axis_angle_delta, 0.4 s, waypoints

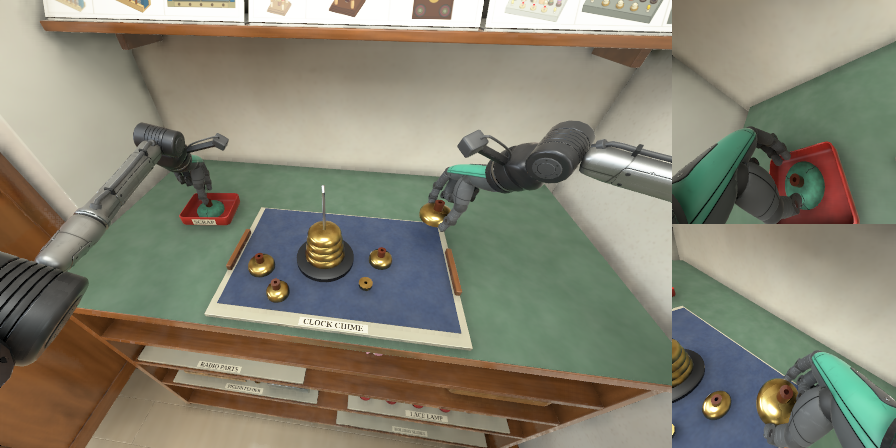R 556 -230 145, 0 28 -96, 100 -1 -1, 38, tips 15 10 124, 15 82 125, 6 45 63, -10 43 56, -22 42 51. L 752 312 67, 0 0 -100, -96 -27 0, 46, tips 15 -16 124, 24 -77 126, 6 -77 125, -10 -40 66, -21 -39 60. Base. Camera 163 -5 483, 73 -4 -68, -5 -100 1

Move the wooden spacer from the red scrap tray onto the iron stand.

right position: 0.0 0.0 0.0; gripper: 2.4; thumb: 0.2 2.9 -0.5; index: 0.3 -2.9 -0.6; middle: 0.0 0.0 0.0; ring: 0.0 0.0 0.0; little: 0.1 0.0 0.1
left position: -0.1 0.1 -2.4; rotation: -0.55 -0.16 0.82 0.1; gripper: 3.5; thumb: 0.0 -0.6 0.0; index: 0.0 0.6 0.0; middle: 0.0 0.7 0.0; ring: -0.1 0.0 0.0; little: 0.0 0.0 0.0
base: 0.0 0.0 0.0
